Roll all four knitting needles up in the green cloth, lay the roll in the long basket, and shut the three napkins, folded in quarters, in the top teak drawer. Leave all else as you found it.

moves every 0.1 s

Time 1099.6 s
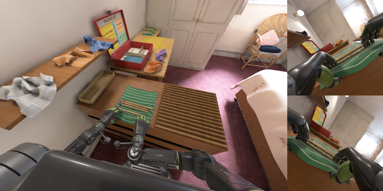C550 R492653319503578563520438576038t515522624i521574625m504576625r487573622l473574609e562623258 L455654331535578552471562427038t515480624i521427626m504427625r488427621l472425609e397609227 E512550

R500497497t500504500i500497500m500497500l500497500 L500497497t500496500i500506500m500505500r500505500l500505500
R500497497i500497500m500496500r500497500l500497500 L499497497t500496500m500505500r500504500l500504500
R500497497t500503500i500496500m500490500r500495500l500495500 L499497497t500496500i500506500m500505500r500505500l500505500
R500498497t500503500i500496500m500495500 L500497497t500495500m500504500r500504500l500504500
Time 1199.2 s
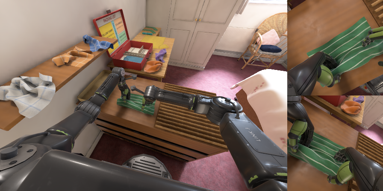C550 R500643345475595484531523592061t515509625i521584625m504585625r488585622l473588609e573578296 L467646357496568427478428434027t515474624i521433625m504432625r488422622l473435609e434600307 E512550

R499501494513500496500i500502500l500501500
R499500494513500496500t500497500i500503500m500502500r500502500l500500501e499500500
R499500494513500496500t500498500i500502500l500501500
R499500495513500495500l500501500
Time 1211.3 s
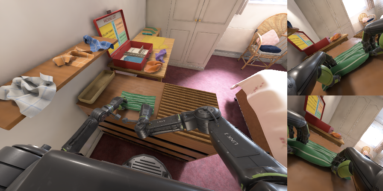C550 R499650341496586550528453584000t515542623i521556625m504557625r488558621l473555609e564589293 L465649351531589534471543415025t516473624i521435624m504429626r488427622l473435609e407620248 E512550

hold
hold
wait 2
R500497498498500501500 L500499498499499500500
R499496497496500501500 L500497496498499501500
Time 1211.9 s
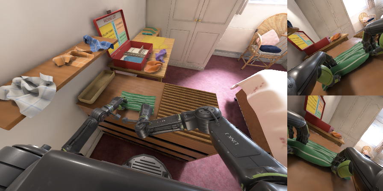C550 R499649340496587548528455585000t515542623i521556625m504557625r488558621l473555609e565589293 L465649350531589534472542414024t516471624i521435624m504429625r488427622l473435609e408620247 E512550

R499495496495500502500 L500495495497500501500m500504499
R499494496494500502500 L499494494495500501500t500497499i500501500m500504499
R500493496493500502500 L499493494495500502500r500501500l500501500
R500493496493500502500 L500492496495500502500t500498500m500502500
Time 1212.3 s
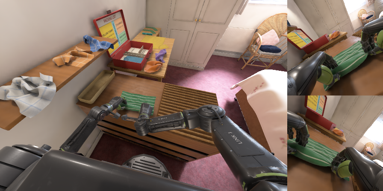C550 R498647339493592540529464589000t515542623i521556625m504557625r488558621l473555609e567587294 L464647348529592527470536411018t516468623i521436624m504434625r488428622l473436609e407620247 E512550

R500493497493500502500 L500492497494500502500i500501500r500501500
R500492498494500503500 L500492498494500502500m500501500r500501500
R500492498493500503500 L501492499494500502500t500499500i500501500m500502500l500501500
R500492498493500502500 L501492499493500502500t500499500i500501500r500501500l500502500
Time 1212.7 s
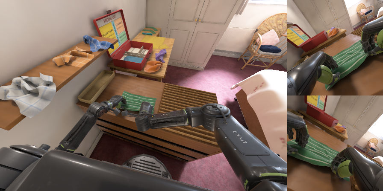C550 R498644337490595530530474592000t515542623i521556625m504557625r488558621l473555609e569585294 L464644347526595519470526408015t516466623i521437624m504435625r488429622l473437609e406619251 E512550

R501492500493500502500e504491503 L501492500492500503500t500498500i500502500
R501493500492500503500e504491503 L501493500492500503500t499500501i500501501m500504500r499505500l499504500
R501493502491500503500 L501493501491500503500i500502501l499504500
R502493504491500503500 L502493503490500503500t499499501i500503501m500504501r500505500l500505500
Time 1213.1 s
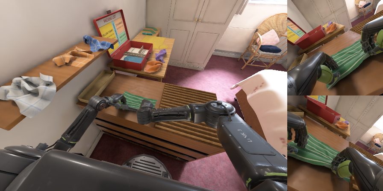C550 R498643338487597519531485594000t515542623i521556625m504557625r488558621l473555609e571582295 L464642347522597508469515406012t515466624i521439625m504439625r487433622l472441609e406618259 E512550

R503493505492500503500 L503493505492500503500t500497500i500505500m500504500r500506500l500505500
R502496503 L502496503496500502500t500497500i500506500m500505500r500506500l500505500
R501498500499500501500 Lt500496500i500506500m500505500r500506500
Li500506500m500505500r500506500
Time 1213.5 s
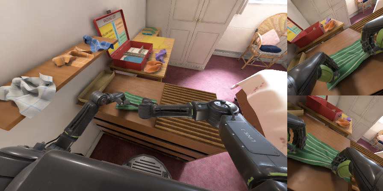C550 R498641339484598512531494595000t515542623i521556625m504557625r488558621l473555609e573581295 L464641348520598500469506405001t515462624i521446626m504445625r487441622l472447609e406617265 E512550

Lt500496500m500505500r500506500
Lt500496500r500506500
Lt500497500i500502499m499500500r500505500
Lt500496498i500504498m500501499
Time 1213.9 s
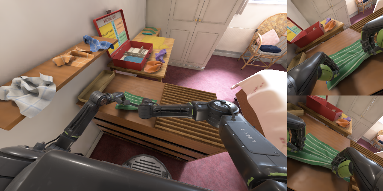C550 R498641339484598512531493595000t515542623i521556625m504557625r488558621l473555609e573581295 L464641348520598500469507405000t515459625i521448626m504448625r487448622l472447609e407617265 E512550

Lt501493497i500505498m500502499
Lt501495498i500504499
Lt500499500i500500499m500498501r500497500l500497500
Lt500506501i500493500m500491501r500492500l500493500
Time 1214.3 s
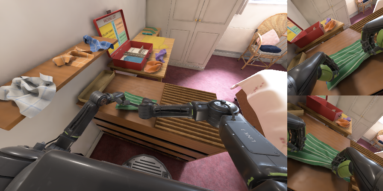C550 R498641339484598512531493595000t515542623i521556625m504557625r488558621l473555609e573581295 L465641348520598500469507405000t515459624i521448625m504448625r487447622l472445609e407617265 E512550

Lt500508500i500488501m500490500r500490500l499492500
L500499499501500500500t500510500i500490500m500490500r500492499l500491500
Lt500508500i500494500r500493500l500493500
L500499500501500500500t500508500i500494499m500493500r500493500l501492500
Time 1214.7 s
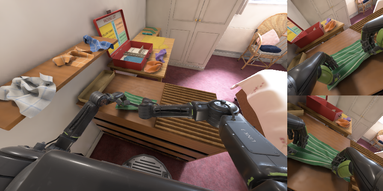C550 R498641339484598512531493595000t515542623i521556625m504557625r488558621l473555609e573581295 L464641348520598501469508405018t515470624i521437625m504437625r487436622l472434609e406617264 E512550

L501499500501500499500i500495500l500495500
Lt500506500i500494500m500494500r500494500l500494500
Lm500496500
L500499499501500500500t500506500i500494500m500494500r500494500l500494500
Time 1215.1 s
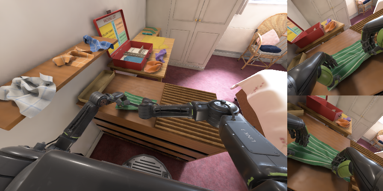C550 R498641339484598512531493595000t515542623i521556625m504557625r488558621l473555609e573581295 L465641348521598502469508405031t515476624i521430625m504430625r487429622l473427609e406617264 E512550

hold
L501500500501500500500t500507500i500494500m500494500r500494500l500494500
L501500500501500500500
L501501499501501500500i500497500m500496500r500496500l500497500
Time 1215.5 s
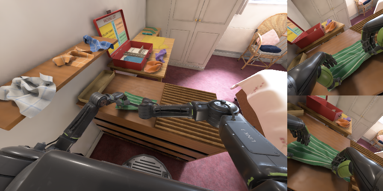C550 R498641339484598512531493595000t515542623i521556625m504557625r488558621l473555609e573581295 L465642349521598503469510405045t515483624i521423625m504423625r487423622l473421609e406617263 E512550

L500502499502500500500m500498500
L500504499t500502500i500498500l500498500
L501507499501500499500m500499500
L501509500r500498500l500498500
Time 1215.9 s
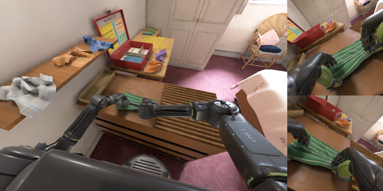C550 R498641339484598512531493595000t515542623i521556625m504557625r488558621l473555609e573581295 L465644349522597505469512406049t514485624i521421625m504421625r487421622l473419609e407618262 E512550

L501509500502500500500m500499500
L501509500502500500500t501501500i500498500m500498500l500499500
L501507499m500499500
L500504499
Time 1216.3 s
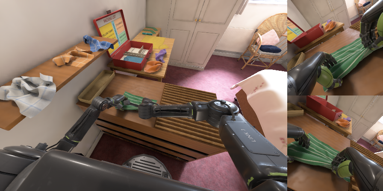C550 R498641339484598512531493595000t515542623i521556625m504557625r488558621l473555609e573581295 L465648349522597506469513406051t515486624i522420625m504420625r487420622l473417609e407619260 E512550

hold
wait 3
L501499499
L501499499501500500500t500498500i499501500r500506500l500506500
Lt500493500i499504500m500502500
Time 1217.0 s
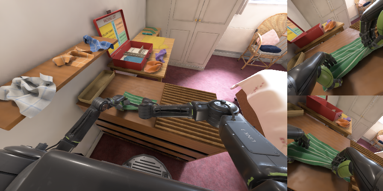C550 R498641339484598512531493595000t515542623i521556625m504557625r488558621l473555609e573581295 L465649349522597507469514406050t515485624i521420625m504420625r487423622l473421609e407619259 E512550

L501499499501500499500t500491500i500505500
L500500499502500499500t500492500i500504500m500503500l500502500
L500500499t500493499i500504499m500504499r500503500l500503500
L501500499501500500500t500494499i500505500m500504500r500504500l500504500
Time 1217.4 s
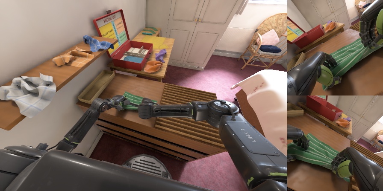C550 R498641339484598512531493595000t515542623i521556625m504557625r488558621l473555609e573581295 L465649349523597509469516406036t516476624i521426625m504424625r487426622l473425609e407619258 E512550

L501500499501500500500t500495499i500504500m500504500r500505500l500504500
L500500499501500500500t500495499i500503500m500503500r500504500l500503500
L500499499t500496500i500503500m500503500r500504500l500503500
Lt500497500i500503500m500503500l500503500
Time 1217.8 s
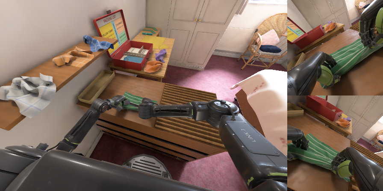C550 R498641339484598512531493595000t515542623i521556625m504557625r488558621l473555609e573581295 L465649349523597510469517407026t516470623i521431625m504428625r487431622l473429609e407619258 E512550

Lt500497500i500503500m500503500r500503500
Lt500497500i500503500m500503500r500504500l500503500
Lt500497500i500503500m500503500l500503500
Lt500497499i500503499m500503499r500504500l500503500
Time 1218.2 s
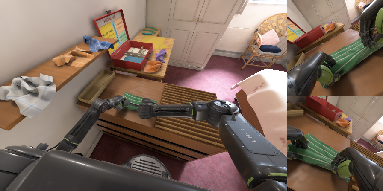C550 R498641339484598512531493595000t515542623i521556625m504557625r488558621l473555609e573581295 L465649349523597510469517407020t516468623i521434625m504432625r487434622l473433609e407619258 E512550

Lt500496499i500503499m500503499l499503500
Lr501504499
Ll500502500
Lt500499500m500501501
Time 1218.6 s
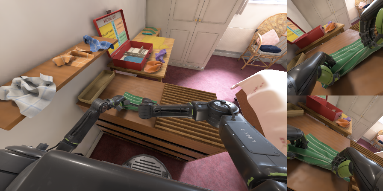C550 R498641339484598512531493595000t515542623i521556625m504557625r488558621l473555609e573581295 L465649349523597510469517407016t516466623i521437624m504434624r488435622l472436609e407619258 E512550

hold
hold
Lt499501500i500499501r500504500l500501500
hold
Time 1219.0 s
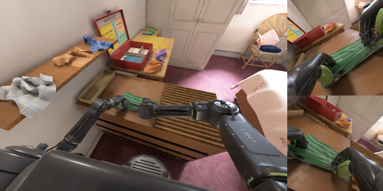C550 R498641339484598512531493595000t515542623i521556625m504557625r488558621l473555609e573581295 L465649349523597510469517407016t516467623i521436624m504435625r488436622l473437609e407619258 E512550

Lt499500500
L500499499i500501500r500503499
Lt500498500
Lt500497500m500501500
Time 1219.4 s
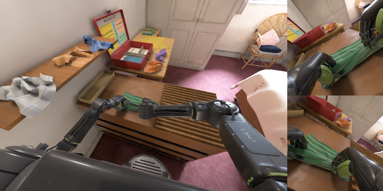C550 R498641339484598512531493595000t515542623i521556625m504557625r488558621l473555609e573581295 L464649349523597510469517407017t516468623i521437625m504435625r487437622l473437609e407619258 E512550

L501499499i500501500l500501500
Lt500496499i500502499r500503499
Lt500495499m500502500r500504499l500501500
Li500502500
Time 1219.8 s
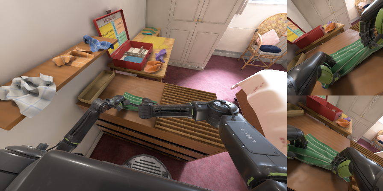C550 R498641339484598512531493595000t515542623i521556625m504557625r488558621l473555609e573581295 L465649349523597510469517407013t516466623i521438624m504437625r487438622l473438609e407619258 E512550

hold
Ll500501500
Lt500495499i500502500m500501500r501504499l500502500
hold
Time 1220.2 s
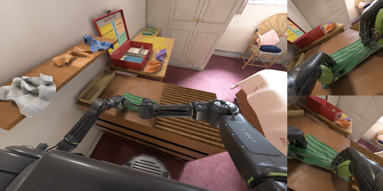C550 R498641339484598512531493595000t515542623i521556625m504557625r488558621l473555609e573581295 L465649349523597510469517407012t516466624i521439625m504438625r487438622l473440609e407619258 E512550

Lm500501500r500505499
Lt500494498i500503499m500502499l500501500
Lt500493498
Lr501503499
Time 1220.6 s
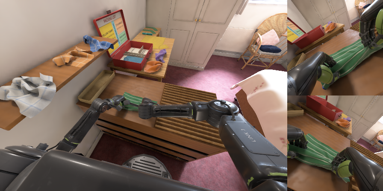C550 R498641339484598512531493595000t515542623i521556625m504557625r488558621l473555609e573581295 L465649349523597510469517407010t516464623i521439625m504440624r487440622l473440609e407619258 E512550

Lr501503499
hold
Lt499498500i500503500m500500501
Lt499497499i500503499
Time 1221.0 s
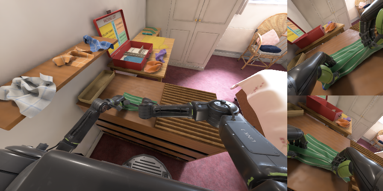C550 R498641339484598512531493595000t515542623i521556625m504557625r488558621l473555609e573581295 L465649349523597510469517407009t516463623i521438626m504440625r488441622l473440609e407619258 E512550

Lt499505501i500499500m500503501r500505500l500505500
R501498501498500501500 L501498500498500501500m500504500r500505500
R502498502496500501500 L501497501495500502500m500505500r500506500l500506500
R503499504494500502500 L502497502493500502500m500505500r500506500l500506500
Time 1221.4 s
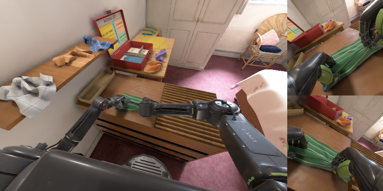C550 R498641339483598509531497595000t515542623i521556625m504557625r488558621l473555609e573580295 L465649349522597506468513406011t516467624i521437625m504444625r487446622l473445610e407619260 E512550

R503499504494500502500 L502496502492500502500m500505500r500506500l500506500
R503498505494500502500 L502495502492500503500m500505500r500506499
R502498505493500502500 L502495502491500503500m500505500
R503498505492500502500 L502496502490500503500m500506500
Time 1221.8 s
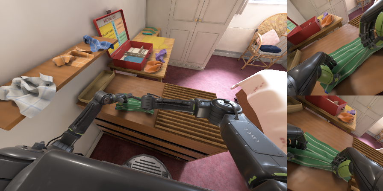C550 R499641341479598498531509595000t515542623i521556625m504557625r488558621l473555609e574580295 L465647350518598492468498405012t516470625i521437625m504449626r487453622l472451610e409617268 E512550

R502499505492500503500 L502496503490500503500t500493499i500503500m500502499r500497500l500496500
R503499505493501503500 L502497503491500503500t500488497i500506498m500502497l500497500
R503500505492500503500 L502497503490500504500t500488497m500503497r500498500
R503500506492500503500 L502497504490500504500t500491498i500504499
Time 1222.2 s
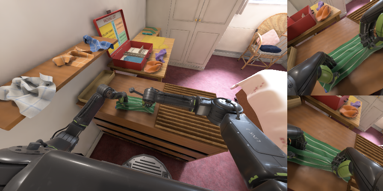C550 R500641343476596487531520593000t515542623i521556625m504557625r488558621l473555609e574579295 L465647351513597479469484406002t516463623i521441624m504451625r487450622l472448610e412615277 E512550

R503500506491500503500 L502497505489500504500
R502500506491500503500 L502498505489500504500
R503501506491500503500 L503498505489500504500t500495499r500501500l500501500
R503502506491500504500e496497502 L503498504489500503500i500503499m501502499
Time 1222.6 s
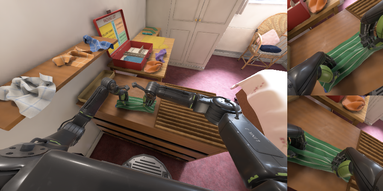C550 R501642346472592474530534589000t515542623i521556625m504557625r488558621l473555609e573579296 L466647353507592463470466411000t516461623i521442625m504451625r487450622l472448610e416612287 E512550

R503502506491500504500 L502498504489500503500
R503502506490500503500 L502500505489500504500t500495498l500501499
R503503505490500503500 L503501506489500504500
R503504506490500503500 L503501506488500504500
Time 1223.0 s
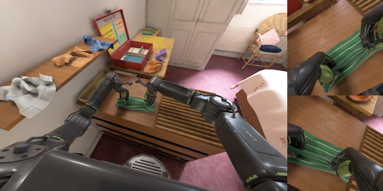C550 R501644348466584458527551582000t515542623i521556625m504557625r488558621l473555609e569578296 L467647355502584445473448419000t516461623i521442624m504451625r487450622l472449609e422609295 E512550

R503504506489500503500 L503500505488500504500
R503504506490500503500 L502500505489500504500
R503504505491500503500 L502501504490500504500
R502503504493500503500 L502501503492500503500
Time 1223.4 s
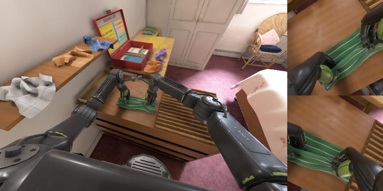C550 R502646350462575446524564573000t515542623i521556625m504557625r488558621l473555609e562579297 L467647356498573432476433429000t516461623i521443624m504451625r487451622l472448609e430603304 E512550

R502502502495501502500 L502500502495500502500
L501499501498500502500t499504501i500501501m500502500r500502500l500503500
R501499499500500500500
L501498499i500502501m500502501
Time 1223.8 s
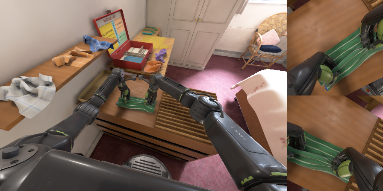C550 R502646351461573444523567571000t515542623i521556625m504557625r488558621l473555609e558579297 L467647357496571429477431432001t515465624i521444625m504453625r487452622l472451609e432601306 E512550

Rl500499500 Li500504500l501501500
Li500505500
Li500505500
Li500506499
